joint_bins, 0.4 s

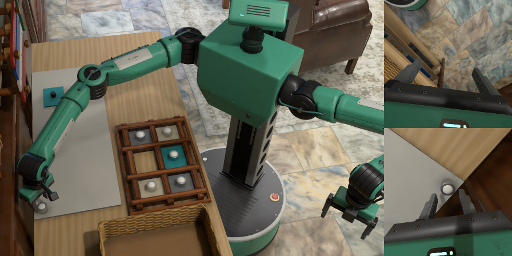R joints 91 25 -103 41 -86 83 -78, 806 -350 844, 0 -12 -99, 100 6 0, 47. L joints 4 104 11 107 108 -99 19, 438 538 1059, 0 0 -100, 0 100 0, 110. Torso joints 542. Base. Camera 1282 514 2195, -58 -35 -74, -56 83 5

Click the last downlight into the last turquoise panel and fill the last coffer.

126 127 128 126 128 127 127 108 128 128 128 128 128 128 128 255 128 128 128 128
